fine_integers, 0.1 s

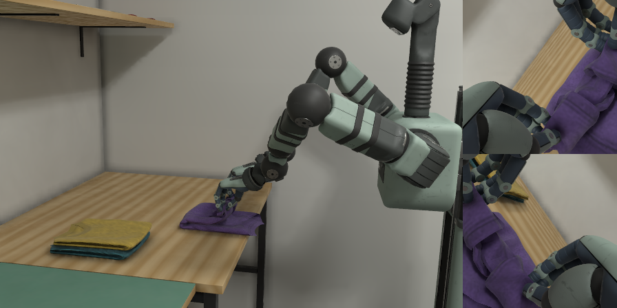R 544 -57 73, 31 10 -95, 91 26 32, 0, tips 13 37 102, 15 50 105, 3 48 105, -11 44 102. L 545 61 74, 30 -11 -95, -91 26 -32, 1, tips 16 -35 103, 19 -50 106, 3 -47 105, -11 -41 102. Base. Camera 277 1363 497, 19 -96 -20, -98 -20 2
54355,-5741,7339,17631,23322,3936,0,1303,3742,10240,1539,4992,10508,317,4846,10462,-1093,4426,10235,54525,6072,7436,-17640,23462,-4047,100,1588,-3461,10328,1898,-4958,10599,348,-4684,10498,-1078,-4137,10210,0,0,0

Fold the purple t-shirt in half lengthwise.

53976,-5714,6285,17440,23100,4249,10,1616,5955,9003,1650,3245,9774,423,4088,10153,-1092,4453,10233,54093,6052,6309,-17413,23212,-4328,0,1640,-6012,8984,1662,-3027,9767,404,-3910,10092,-1078,-4131,10210,3,-1,0
